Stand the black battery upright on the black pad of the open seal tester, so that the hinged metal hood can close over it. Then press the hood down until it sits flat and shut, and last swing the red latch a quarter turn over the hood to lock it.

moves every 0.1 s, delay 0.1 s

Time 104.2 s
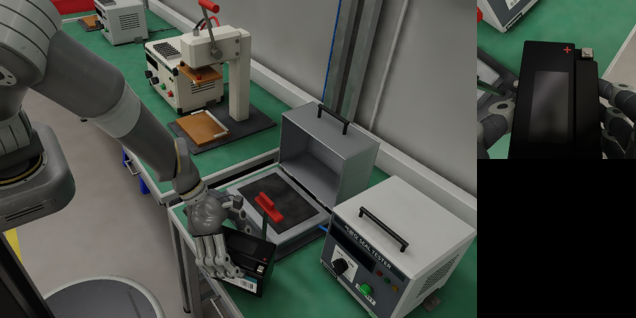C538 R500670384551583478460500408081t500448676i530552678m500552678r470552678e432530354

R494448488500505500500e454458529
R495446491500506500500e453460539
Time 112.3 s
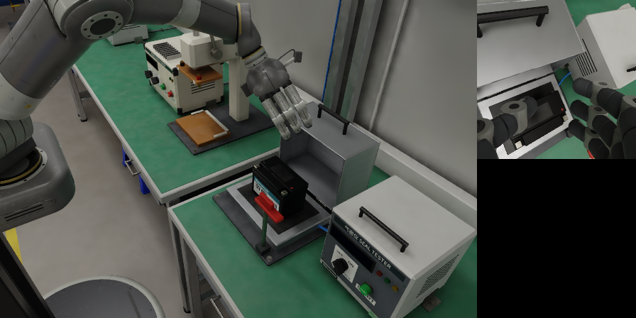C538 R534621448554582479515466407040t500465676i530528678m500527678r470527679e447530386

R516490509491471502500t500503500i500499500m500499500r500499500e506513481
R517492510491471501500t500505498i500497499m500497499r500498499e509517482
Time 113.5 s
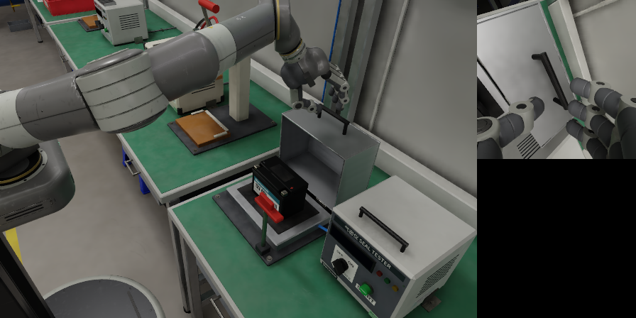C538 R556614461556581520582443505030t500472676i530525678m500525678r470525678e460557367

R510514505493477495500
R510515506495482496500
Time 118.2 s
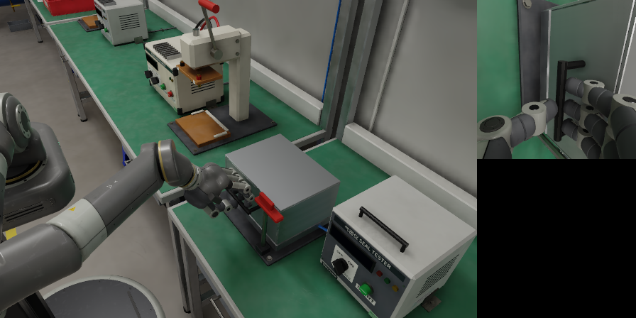C538 R497667423554576536563435542006t500489673i530518679m500518679r470518679e415599311

hold
R499503499t500501500i500493498m500493498r500494498
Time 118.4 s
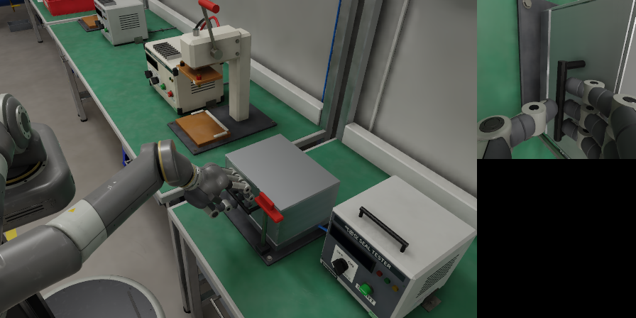C538 R497667423554576536563435542006t500489673i530518679m500518679r470518679e414600311

R499502500i500498499m500498499r500498499
R497498499t500499500i500501500m500501500r500501500
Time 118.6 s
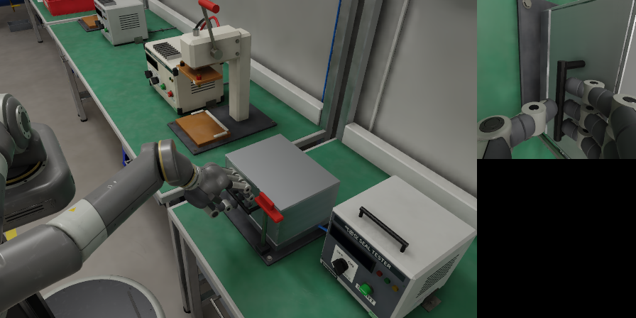C538 R497667423554576536563435542006t500489673i530518679m500518679r470518679e415599311

R495493497499500502500t500498500i500503500m500503500r500502500
R492488490498500502500t500496500i500503500m500503500r500503500
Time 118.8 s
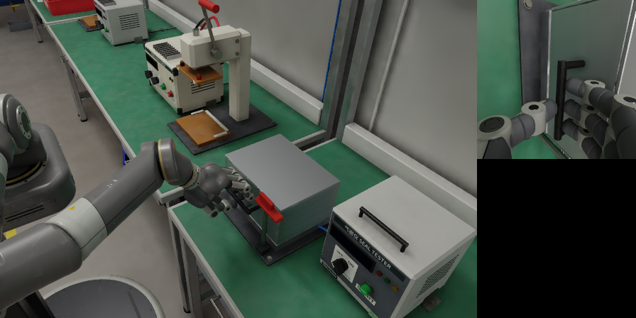C538 R497666422553577536564436542008t500489673i530519679m500520679r470520679e415598311

R491486484t500493501i500505500m500505500r500505500e481482493
R495490483500500500500t500488501i500506499m500506499r500507499e477494491
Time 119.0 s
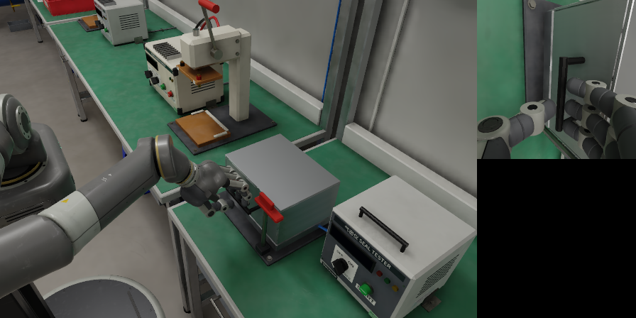C538 R495663419553578534565437543011t500487673i530521679m500521679r470521679e413593311

R501495485501500499500t500488502m500504499r500505499e484488496
R504497487501500498500i500502499r500502499e490466500
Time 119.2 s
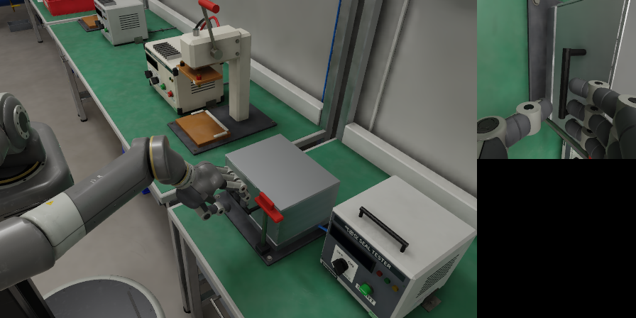C538 R494662416553577535565437543021t500481674i530524678m500524678r470525679e408592309

R504497487501500498500t500494501e494445505
R503496486502500498500e495438511
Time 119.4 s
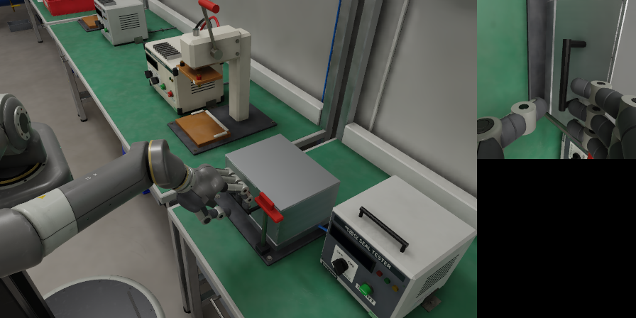C538 R495661413554576535564435542027t500475675i530526678m500526678r470526678e406585309

R504497485502500498500e496443515
R508496479502500498500e495446518
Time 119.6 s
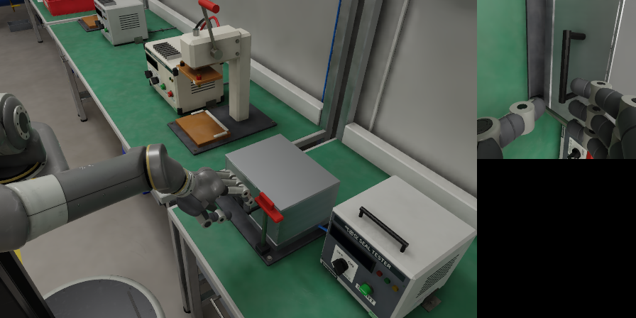C538 R496660410555575536562434541029t500473675i530526678m500526678r470526678e405571311

R512495473502500497500e495449520
R514495470503500496500e495458520
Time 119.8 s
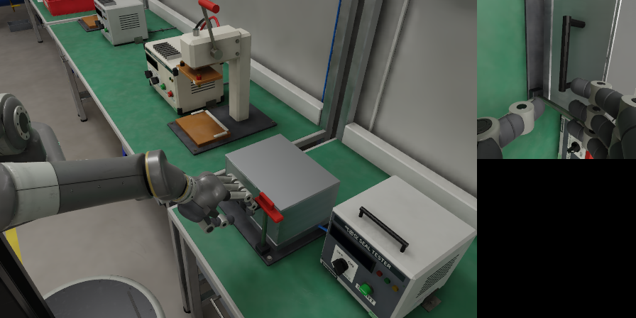C538 R498659405557573537561432540030t500473675i530526678m500526678r470526678e404559315

R518495466502500497500e496470516
R523494461501500498500e499479513
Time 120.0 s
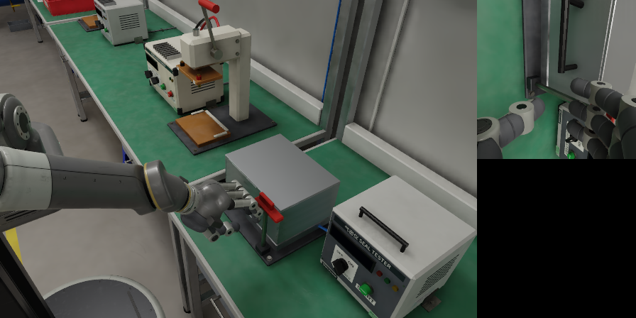C538 R502658398559571539559429539030t500473675i530526678m500526678r470526678e402550319

R525493463
R524494470
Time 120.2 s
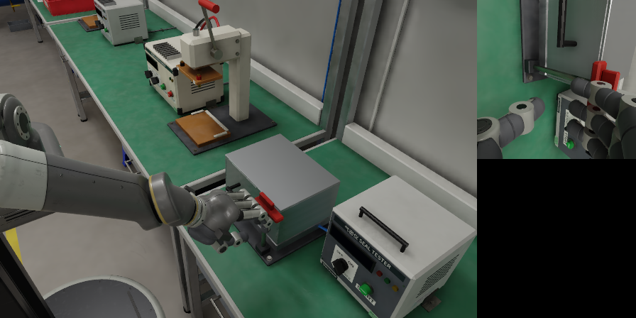C538 R507656389560570539558428538030t500473675i530526678m500526678r470526678e402545322

R518496480
R511498490
